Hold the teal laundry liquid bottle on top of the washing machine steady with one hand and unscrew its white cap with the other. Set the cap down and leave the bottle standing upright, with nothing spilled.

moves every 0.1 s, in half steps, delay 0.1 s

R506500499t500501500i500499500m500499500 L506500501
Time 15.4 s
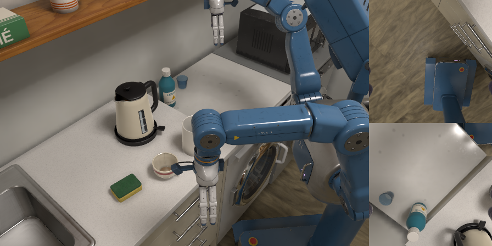C542 R530653554505600501508501400126t500425646i512574647m488574647e602629535 L511681378500600500493500600126t500575645i512426647m488426647e597625384

R508504499501502496500t500505500i500495500m500495500 L506498501
R504518497505506493500 L504498499
R497542494515512488500t500504500i500496500m500496500
R493566493523518479500t500504500i500497500m500497500
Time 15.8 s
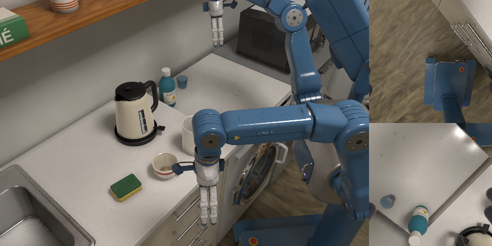C542 R530655554508600504505504400122t500430646i512569647m488569647e602629535 L511681378500600500493500600126t500575645i512426647m488426647e597625384

R489590491527524476500t500503501i500497501m500497501
R487606496526528481500t500512503i500490502m500490502
R489614506513536488500t500502501i500498501m500498501
R490614517496546499500t500510502i500493501m500493501
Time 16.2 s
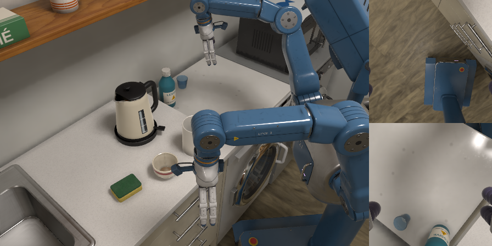C542 R527675553526595519488523403109t500437648i512563648m488563648e597630533 L511681378500600500493500600126t500575645i512426647m488426647e597625384

R492598529479552507500t500498499i500502499m500502499
R491580536463556513500t500505500i500495500m500495500
R491560538455558514500t500493497i500505498m500505498
R491548538453558514500
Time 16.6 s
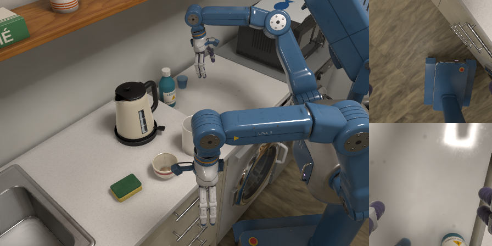C542 R523696558524597490451503413103t500440648i512560648m488560648e593640546 L511681378500600500493500600126t500575645i512426647m488426647e597625384

R489542538451556512500t500493498
R489538538451554510500
R489534538451552508500
R489532540449554509500
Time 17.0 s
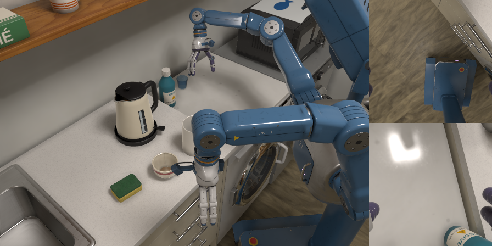C542 R518705565504586450422472445115t500433645i512565647m488565647e594654560 L511681378500600500493500600126t500575645i512426647m488426647e597625384

R487530540448554507500
R487528538448552505500
R484530534448552501500
R482532533447552499500
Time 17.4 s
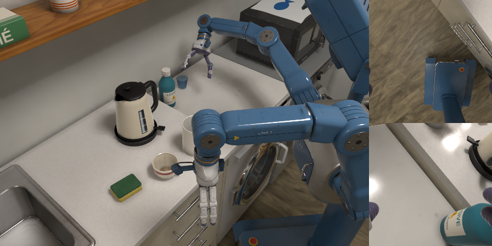C542 R512711574476560424410456493116t500433645i512565646m488565647e594670569 L511681378500600500493500600126t500575645i512426647m488426647e597625384

R480534529447550495500
R477534523447548493500
R472538518448546489500
R470538514450544486500
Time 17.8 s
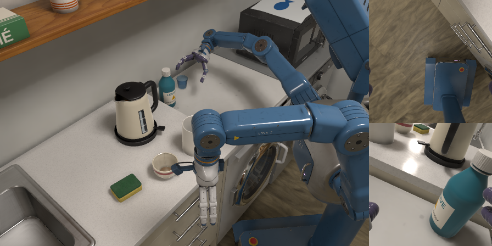C542 R504718581449530420415468542116t500433645i512566646m488566646e593682572 L511681378500600500493500600126t500575645i512426647m488426647e597625384

R473532508456536486500
R480526505462530487500
R488518500470522490500
R496510497481514494500
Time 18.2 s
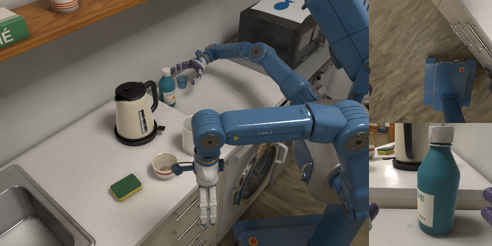C542 R496726585433513427426494567116t500433645i512566646m488566646e591688573 L511681378500600500493500600126t500575645i512426647m488426647e597625384

R501502494492508497500
R507496493
R509492495500502500500
R511492494
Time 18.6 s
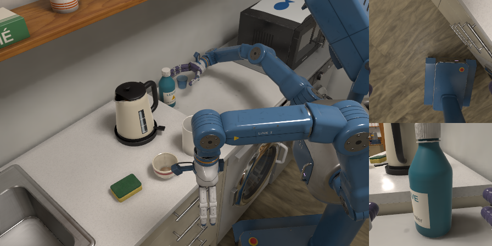C542 R494728585429509430429500571116t500433645i512566646m488566646e590690573 L511681378500600500493500600126t500575645i512426647m488426647e597625384

hold
Rt500502500i500498500m500498500
R507492489t500507500i500495500m500495500
R498492482i500495500m500495500
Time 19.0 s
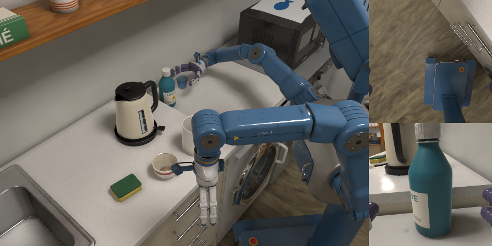C542 R494728585429509430430500571114t500434645i512565647m488565647e591690573 L511681378500600500493500600126t500575645i512426647m488426647e597625384

R484494468i500495500m500495500
R468496454500502500500i500495500m500495500
R461498451502504498500t500501500i500495500m500495500
R461498451t500502500i500495500m500495500
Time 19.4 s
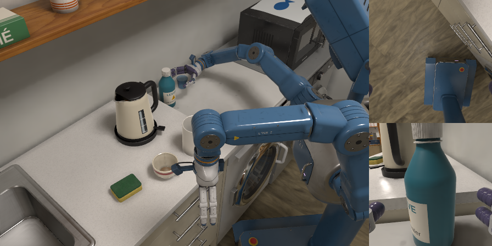C542 R487728578429509430430500571102t500440645i512558646m488558646e588688571 L511681378500600500493500600126t500575645i512426647m488426647e597625384

R468498458t500503500i500495500m500495500
R475500467t500504500i500494500m500495500
R485498476500502500500t500504500i500494500m500494500
R494496485t500504500i500494500m500494500
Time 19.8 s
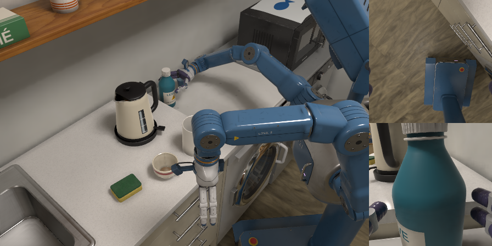C542 R479729570429510431430500572092t500443645i512552646m488553646e582685568 L511681378500600500493500600126t500575645i512426647m488426647e597625384

R503494492t500504500i500494500m500494500
Rt500504500i500494500m500494500
Rt500504500i500495500m500495500
Rt500504500i500499500m500495500
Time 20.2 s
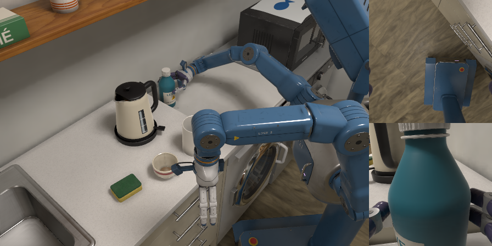C542 R478729569428510431431500572081t500447645i512546646m488546646e580685567 L511681378500600500493500600126t500575645i512426647m488426647e597625384

Rt500504500m500495500
R508494501t500505500m500495500
Rt500505500m500500501
R506494501t500508500i500493500m500494500
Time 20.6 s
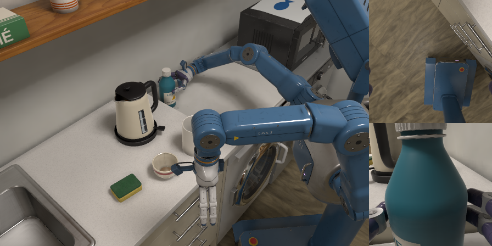C542 R477729569428510431431500572076t500451645i512545646m488543646e580685567 L511681378500600500493500600126t500575645i512426647m488426647e597625384

Rt500520499i500484499m500484499
Rt500531495i500474496m500473495
Rt500532494i500474496m500472495
Rt500534493i500473495m500471494
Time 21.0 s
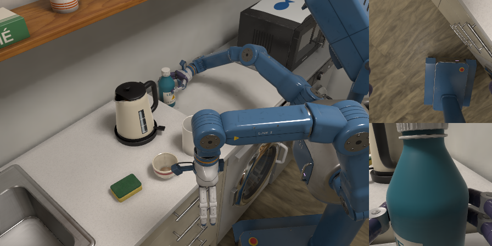C542 R477729569428510431431500572071t500454646i512543646m488542647e579685566 L511681378500600500493500600126t500575645i512426647m488426647e597625384

Rm500471494
hold
hold
R512492498
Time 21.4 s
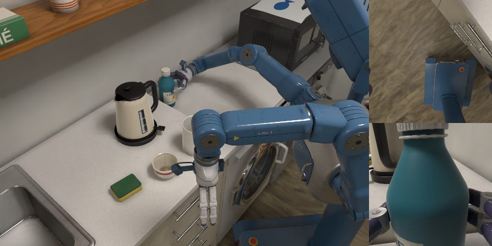C542 R477729569428510431431500572071t500454645i512543646m488542647e579685566 L511681378500600500493500600126t500575645i512426647m488426647e597625384

hold
R512492498
hold
hold
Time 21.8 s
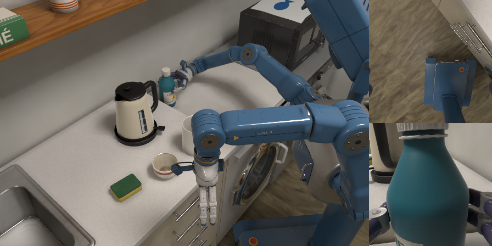C542 R477729569428510431431500572071t500454645i512543646m488542647e580685566 L511681378500600500493500600126t500575645i512426647m488426647e597625384

L506496499
R510484499e467506480 L506490501e453514498
R510470499e467492480 L506476501e453500498
R512454498e467478480 L506462499e453488496
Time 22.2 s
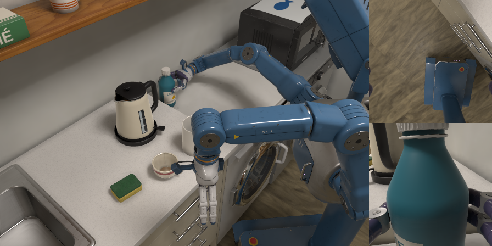C542 R477728569428510431431500572071t500454645i512543646m488542647e580684567 L511679378501600500493500600126t500575645i512426647m488426647e597624384

R512442498e469468482 L506450499e451482496
R512438498e469464482 L506444499e451482496
R510444499e467468480 L506450499e451482496
R510452501e463472481 L506458499e451484496
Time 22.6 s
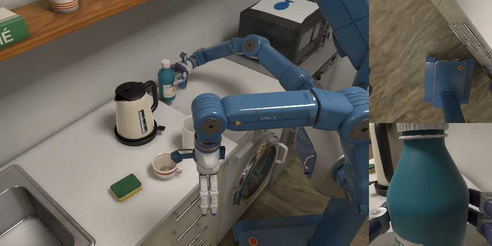C542 R477717569428510431431500572071t500454645i512543646m488542647e581675567 L511669378500600500493500600126t500575645i512426647m488426647e597616384

R510450501e465472480 L504458499e451484496
R512450498e465470480 L504458499e449482497
R512448498e463470481 L506456499e449482497
R512448498e463470479 L508454499e451482496
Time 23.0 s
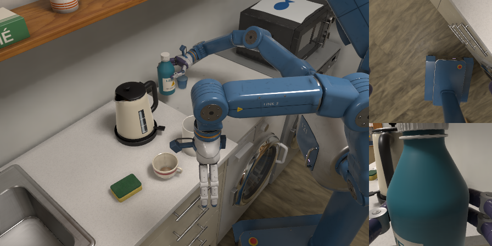C542 R477708569428510431431500572071t500454645i512543646m488542647e582666567 L511660378501600500493500600126t500575645i512426647m488426647e597607384

R512450498e463472479 L508456499e451484496
R512458498e461476479 L506464501e449486497
R510466499e456480475 L504472501e449484497
hold
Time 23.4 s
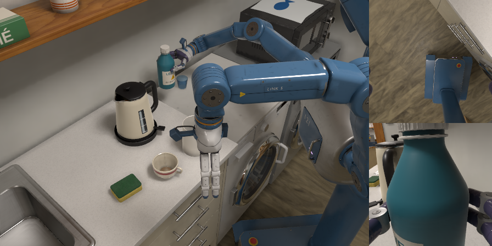C542 R477700569428510431431500572071t500454645i512543646m488542647e582657567 L511651378500600500493500600126t500575645i512426647m488426647e597598384

hold
L506498499
hold
hold
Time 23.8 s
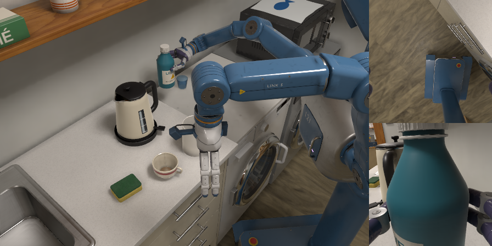C542 R477699569428510431430500572071t500454645i512543646m488542647e581655567 L511651378501600500493500600126t500575645i512426647m488426647e597595384

R517486492500500500500 L508494503500508500500t500495500i500506500m500506500
R524480481500496500500 L509490509500520500500t500488500i500512500m500512500
R532470468500488500500 L510484517502540502500t500488500i500512500m500512500
R542462454500482498500 L511480523502558502500t500490500i500511500m500511500
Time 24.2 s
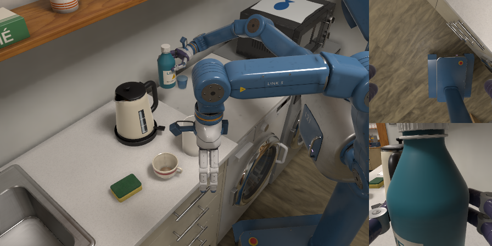C542 R479698567430510429428500570071t500454645i512543646m488542647e583654568 L511650380501600500504500600115t500567646i512435647m488435647e598595385

R554452434500476498500 L512478527502576502500t500493500i500511500m500511500
R562444419500472500500 L512478529502588502500t500494500i500511500m500511500
R565440413500470500500 L514478526502592502500t500495500i500511500m500511500
R566442407500470498500 L513480524502594502500t500494500i500511500m500511500
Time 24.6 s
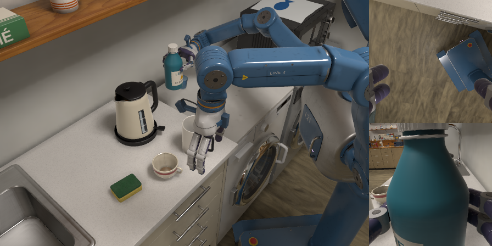C542 R488689551445510417417500555071t500455645i512543646m488542647e592649571 L512645386500600501558499582093t500558646i512447647m488447647e599594388

R564444401500470498500 L511482525504596503500t500493500i500511500m500511500
R561446399500472498500 L509482523504596503500t500492500i500511500m500511500
R555450396500474498500 L511482521503596504500t500491500i500505500m500505500
R552454390500476498500 L511482521503596504500t500491500i500505500m500505500
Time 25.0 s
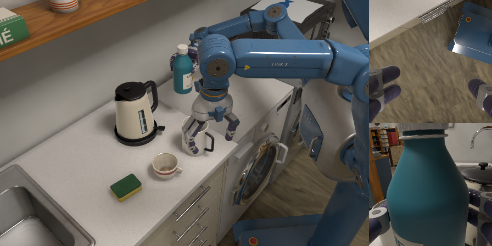C542 R498678529463510408407499537071t500455645i512543646m488542647e600647574 L514642391500600504597499524073t500550646i512460647m488460647e600594391

R548460389502478498500 L511482521503596506500t500491500
R542464390502480498500 L511484521503596506500t500503500i500501500m500501500
R536466386502482498500 L511484521503594506500t500494499i500507499m500507499
R529470385504486497500 L511484519503594506500t500496500i500501500m500501500
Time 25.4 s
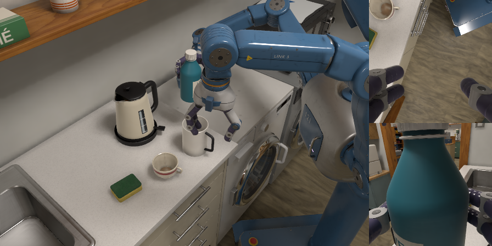C542 R505671504479512403402499521071t500455645i512543646m488542647e599637569 L515638396499600506589503454064t500544646i512463647m488463647e601594393

R527474382506488497500 L511484519503596506500t500491499i500506499m500506499
R527476380504488499500 L511484521503596508500t500498500i500497500m500497500
R523480380504488499500 L511484521503594508500
R522480376504488499500 L513482522501594508500t500501500
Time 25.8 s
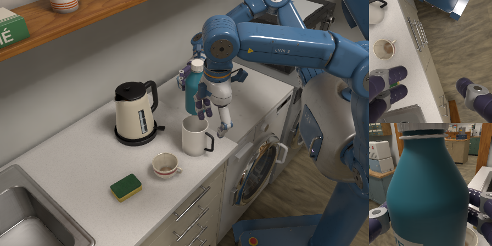C542 R509665478489516402401499511071t500455645i512543646m488542647e591618554 L516635400499600508537508408054t500537645i512466646m488466646e601594395

R522482376504490499500 L511482523501594508500
R522482376504492499500 L511482523501596510500
R520482378504492499500 L513482522503594510500
R522484376504492499500 L514480526503594510500
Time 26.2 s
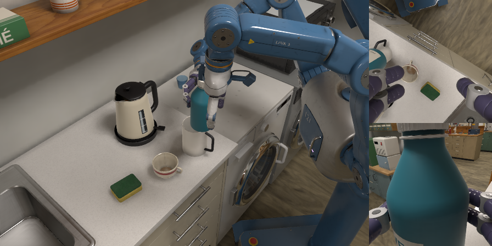C542 R513662452496520402400499504071t500455645i512543646m488542647e585602525 L517631405499600509469509405058t500538645i512463646m488463646e601594398

R521484382502494500500 L514480526501592510500
R518486395502494500500 L514482526501584510500
R517488413 L514482526501570508500
R515490431500496498500 L511484525501556508500
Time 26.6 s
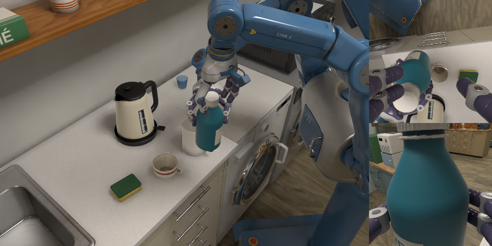C542 R517660428501524403400499499071t500455645i512543646m488542647e586597491 L518627410499599511417506444058t500538645i512463646m488463646e601595400

R512492452 L511488519501540506500
R510494468498498500500 L510492513501524504500
L509496505
hold
